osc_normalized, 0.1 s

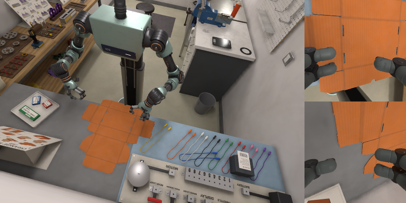R 389 -221 991, 25 42 -87, -5 90 42, 48, tips 0 -33 129, 12 32 131, -12 32 131. L 390 202 995, 25 -41 -88, -5 -91 41, 48, tips 0 33 130, 12 -32 130, -12 -32 130. Base. Camera 863 346 1914, -56 -7 -83, -27 96 10

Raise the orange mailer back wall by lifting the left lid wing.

[0.001, 0.014, 0.002, 0.000, 0.000, 0.000, 0.24, 0.000, 0.000, 0.000, 0.000, 0.000, 0.000, 0.000, 0.000, 0.000, -0.001, 0.014, -0.003, 0.000, 0.000, 0.000, 0.25, 0.000, 0.000, 0.000, 0.000, 0.000, 0.000, 0.000, 0.000, 0.000, 0.000, 0.009, 0.001]
